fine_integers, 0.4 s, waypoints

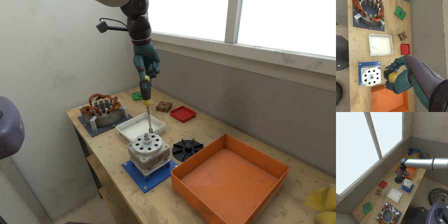R 509 -155 1120, -23 -41 -88, 56 68 -47, 33, tips 15 24 124, 24 71 125, 6 73 125, -10 43 56, -22 42 51. Base. Camera 221 -652 1360, 52 69 -51, 78 -62 -5
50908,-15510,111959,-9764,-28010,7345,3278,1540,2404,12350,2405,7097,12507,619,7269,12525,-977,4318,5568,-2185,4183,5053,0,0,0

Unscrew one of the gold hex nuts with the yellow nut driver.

50489,-15615,111913,8172,-31336,7577,1819,1486,3702,12053,2285,6194,12313,620,6253,12214,-988,4340,5558,-2111,4104,5121,-5,-1,-3
